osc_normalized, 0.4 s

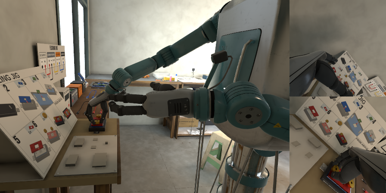R 551 -230 40, 0 0 -100, 99 13 0, 16, tips 14 31 124, 25 61 125, 6 63 125. L 382 103 257, 60 -80 -1, -78 -59 21, 96, tips 15 12 123, 21 -106 124, 4 -106 125. Camera 374 492 347, -4 -97 -25, -100 2 6

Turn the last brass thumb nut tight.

[0.001, -0.002, 0.006, 0.003, 0.002, -0.361, 0.98, 0.000, 0.000, 0.000, -0.003, -0.006, -0.006, 0.000, 0.000, 0.000, 0.000, 0.000, 0.000, 0.000, 0.000, 0.000, -1.00, 0.000, 0.000, 0.000, 0.000, 0.000, 0.000, 0.000, 0.000, 0.000]
